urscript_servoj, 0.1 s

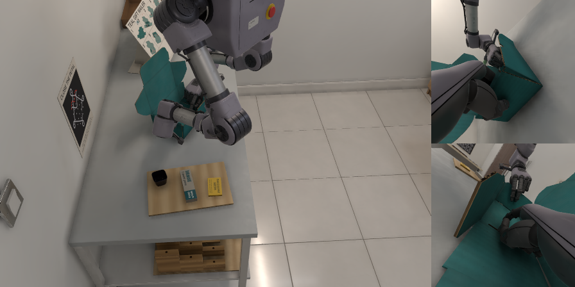R joints -6 -5 81 54 -92 -108, 262 -48 -15, -9 40 -91, -18 89 41, 0, tips 33 78 95, 26 110 121, 5 40 64, -11 38 59, -27 37 54. L joints -44 4 120 59 -48 -111, 214 155 51, 50 -8 -86, -22 95 -21, 3, tips 13 -39 122, 21 -57 124, 5 -58 124, -12 -43 56, -28 -40 51. Torso joints 703. Base. Camera -653 885 1110, 45 -53 -72, -77 -64 -2
servoj([-0.0997, -0.0903, 1.4068, 0.9472, -1.6057, -1.8881]) # right
rq_move(255) # right
set_thumb([0.033, 0.078, 0.095]) # right
set_index([0.026, 0.110, 0.121]) # right
set_middle([0.005, 0.040, 0.064]) # right
set_ring([-0.011, 0.038, 0.059]) # right
set_little([-0.027, 0.037, 0.054]) # right
servoj([-0.7651, 0.0734, 2.0977, 1.0306, -0.8344, -1.9324]) # left
rq_move(246) # left
set_thumb([0.013, -0.039, 0.122]) # left
set_index([0.021, -0.057, 0.124]) # left
set_middle([0.005, -0.058, 0.124]) # left
set_ring([-0.012, -0.043, 0.056]) # left
set_little([-0.028, -0.040, 0.051]) # left
set_torso([0.703])
set_base([0.000, 0.000, 0.0000])

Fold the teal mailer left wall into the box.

servoj([-0.1018, -0.0918, 1.4065, 0.9436, -1.6028, -1.8903]) # right
set_thumb([0.034, 0.077, 0.096]) # right
set_index([0.026, 0.110, 0.122]) # right
set_middle([0.005, 0.041, 0.064]) # right
servoj([-0.7117, 0.0836, 2.0897, 0.9698, -0.9532, -1.7837]) # left
rq_move(255) # left
set_thumb([0.021, -0.070, 0.105]) # left
set_index([0.020, -0.042, 0.117]) # left
set_middle([0.005, -0.041, 0.114]) # left
set_base([0.000, 0.000, 0.0001])
